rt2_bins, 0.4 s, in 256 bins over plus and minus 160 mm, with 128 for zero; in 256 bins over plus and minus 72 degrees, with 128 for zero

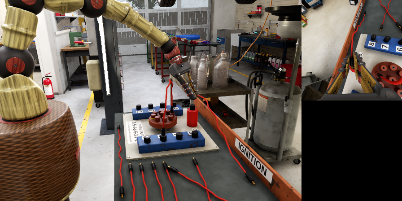R 731 236 187, 41 -39 -82, -87 -43 -23, 14. Base. Camera 479 -814 548, 3 94 -34, 100 -5 -4

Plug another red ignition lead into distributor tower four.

0 90 154 148 94 112 147 255 128 128 128
